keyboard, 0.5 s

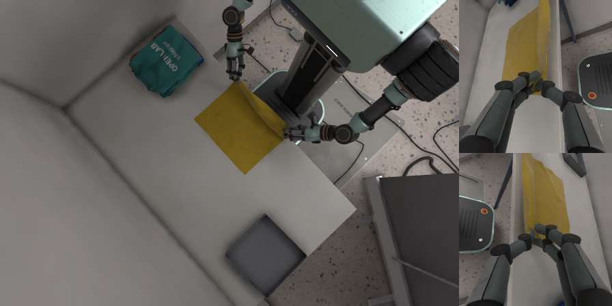R 34 1248 430, 7 62 -78, -58 -61 -53, 0, tips 0 -3 145, 12 6 147, -12 1 147. L 228 1247 215, -78 62 14, 58 62 53, 0, tips 0 7 145, 12 0 147, -12 -1 147. Base. Camera 1322, 0 99 10, 100 0 0

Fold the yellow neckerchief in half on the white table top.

R> a25 r16 s23 i7 q1 l8 L> a24 r15 s23 i7 e1 l7
